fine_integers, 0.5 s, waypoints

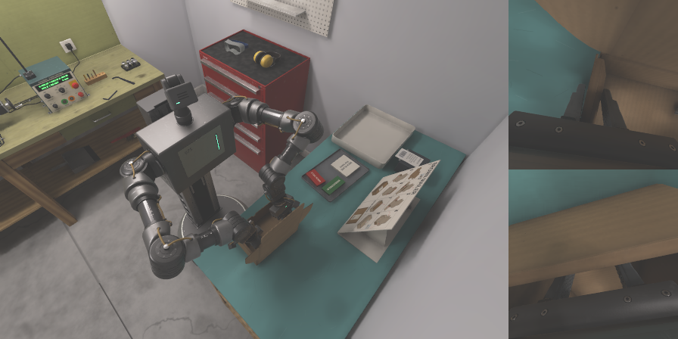R 491 -40 17, 4 35 -94, -99 10 0, 60. L 534 113 30, 46 3 -89, -5 -100 -6, 27. Base. Camera 823 -352 1098, -45 42 -79, 71 71 -3
49064,-4012,1737,-19141,21185,3424,6028,53393,11325,2966,-30082,1012,-7325,2701,0,0,0

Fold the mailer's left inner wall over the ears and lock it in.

49103,-4097,745,-19154,21269,3305,6023,53606,12027,2721,-29904,927,-7260,1074,-3,0,6
